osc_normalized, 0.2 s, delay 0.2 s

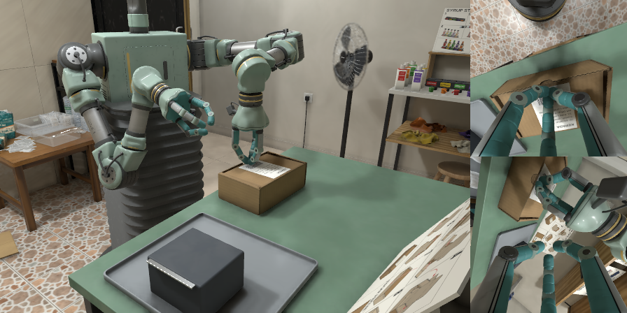R 484 -5 180, 90 29 -33, 32 10 94, 17, tips 0 -16 146, 14 8 146, -14 8 146. L 535 102 83, 0 1 -100, -53 85 0, 0, tips 0 7 146, 7 -2 146, -4 -3 146. Base. Camera 1269 -411 454, -78 50 -38, 53 85 1

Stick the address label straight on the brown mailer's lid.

[0.004, -0.001, -0.002, 0.000, 0.000, 0.000, 0.76, 0.000, 0.000, 0.000, 0.000, 0.000, 0.000, 0.000, 0.000, 0.000, -0.006, 0.054, 0.193, 0.000, 0.000, 0.000, 1.00, 0.000, 0.098, 0.037, 0.099, -0.058, 0.053, -0.104, -0.064, 0.058, 0.000, 0.000, 0.000]
